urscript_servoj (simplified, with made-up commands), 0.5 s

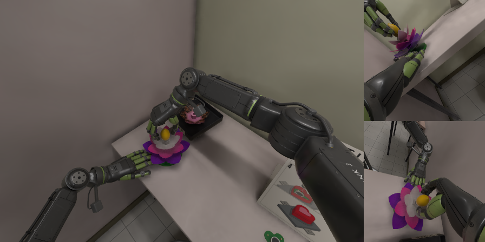R joints 75 0 -83 55 108 -70 -67, 474 115 911, -1 -1 -100, -42 91 0, 43, tips 15 18 124, 24 76 125, 6 76 125, -10 40 66, -22 39 59. L joints -15 25 3 101 75 -53 -66, 375 219 746, 22 -26 -94, -62 71 -34, 29, tips 55 -104 74, 27 -143 97, 4 -153 102, -18 -145 98, -40 -123 85. Torso joints 451. Base. Head 7 49. Camera 99 10 1418, 66 8 -75, 12 -99 0
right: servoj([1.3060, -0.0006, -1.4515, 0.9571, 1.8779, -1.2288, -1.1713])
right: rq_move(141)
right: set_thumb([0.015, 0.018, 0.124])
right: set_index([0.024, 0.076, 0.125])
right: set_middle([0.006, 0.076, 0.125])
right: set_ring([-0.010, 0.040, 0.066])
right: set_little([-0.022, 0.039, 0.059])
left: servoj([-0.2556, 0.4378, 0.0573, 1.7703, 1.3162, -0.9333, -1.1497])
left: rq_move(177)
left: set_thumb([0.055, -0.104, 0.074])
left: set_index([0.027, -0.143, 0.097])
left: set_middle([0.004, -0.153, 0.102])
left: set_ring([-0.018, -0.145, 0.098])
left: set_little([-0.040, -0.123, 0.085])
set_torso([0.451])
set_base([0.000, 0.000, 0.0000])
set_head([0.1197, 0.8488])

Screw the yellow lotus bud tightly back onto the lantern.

right: servoj([1.3349, -0.1480, -1.4537, 0.6724, 1.9536, -1.4476, -1.5385])
right: rq_move(216)
right: set_thumb([0.016, 0.037, 0.121])
right: set_index([0.023, 0.062, 0.124])
right: set_middle([0.006, 0.064, 0.123])
right: set_ring([-0.010, 0.040, 0.065])
right: set_little([-0.021, 0.039, 0.059])
left: servoj([-0.2451, 0.4466, 0.0357, 1.7680, 1.2595, -0.9485, -1.0984])
left: rq_move(217)
left: set_thumb([0.056, -0.104, 0.074])
left: set_middle([0.005, -0.133, 0.120])
set_torso([0.450])
set_base([0.000, 0.000, -0.0002])
